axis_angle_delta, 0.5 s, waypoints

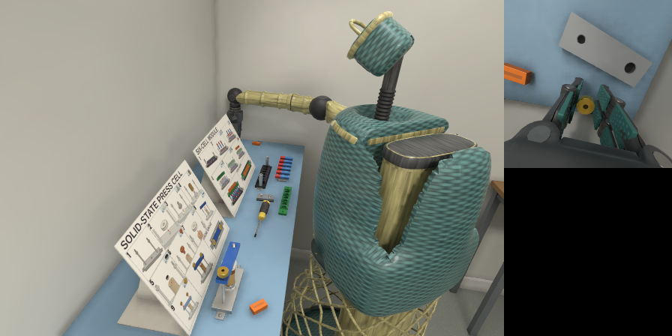R 971 108 40, 1 0 -100, 64 77 1, 29. Base. Camera -612 723 737, 80 -37 -47, -40 -91 3

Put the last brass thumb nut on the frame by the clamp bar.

position: -6.9 -0.2 11.3; rotation: 0.39 0.80 -0.45 0.1; gripper: 1.9
base: 0.0 0.0 0.0
